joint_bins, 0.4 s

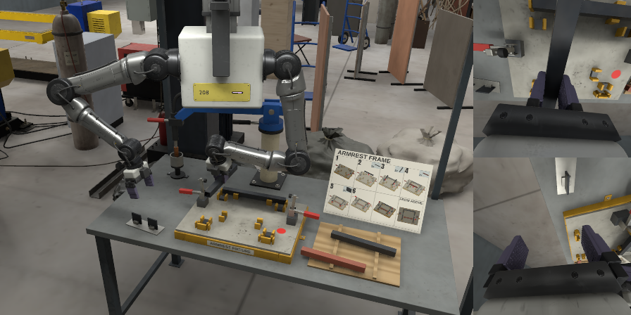R joints 0 79 -74 132 16 -44 11, 133 -323 238, 8 19 -98, -92 40 0, 94. L joints 9 14 -93 118 24 -109 75, 30 -9 233, -24 11 -96, 42 91 0, 25. Torso joints 642. Base. Camera 1615 62 1157, -89 0 -46, -1 100 0

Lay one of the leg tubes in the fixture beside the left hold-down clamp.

128 129 128 128 128 128 128 255 119 116 127 86 117 159 133 1 127 128 128 128
